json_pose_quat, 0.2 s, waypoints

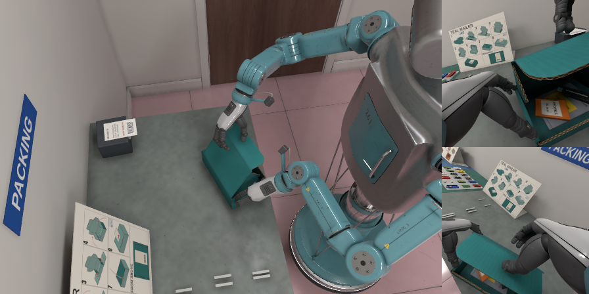R 494 -123 197, -13 28 -95, 96 28 -5, 43, tips 15 18 125, 21 76 125, 4 76 125. L 463 -3 76, 13 -40 -91, -94 -34 1, 92, tips 16 8 124, 22 -99 126, 4 -98 126. Base. Camera 649 545 1211, -9 -54 -84, -98 19 -2
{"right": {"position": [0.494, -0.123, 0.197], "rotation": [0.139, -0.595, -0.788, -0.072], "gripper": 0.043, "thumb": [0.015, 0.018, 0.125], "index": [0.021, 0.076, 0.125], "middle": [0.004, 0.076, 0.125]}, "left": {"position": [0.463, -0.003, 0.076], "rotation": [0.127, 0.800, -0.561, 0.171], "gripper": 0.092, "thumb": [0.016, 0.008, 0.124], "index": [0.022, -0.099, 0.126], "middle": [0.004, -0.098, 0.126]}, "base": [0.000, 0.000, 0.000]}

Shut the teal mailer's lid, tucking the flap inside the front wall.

{"right": {"position": [0.472, -0.130, 0.168], "rotation": [0.156, -0.593, -0.786, -0.079], "gripper": 0.044, "thumb": [0.015, 0.017, 0.125]}, "left": {"position": [0.462, -0.004, 0.064], "rotation": [0.123, 0.802, -0.561, 0.166], "gripper": 0.076, "thumb": [0.015, 0.001, 0.126], "index": [0.021, -0.097, 0.127]}}
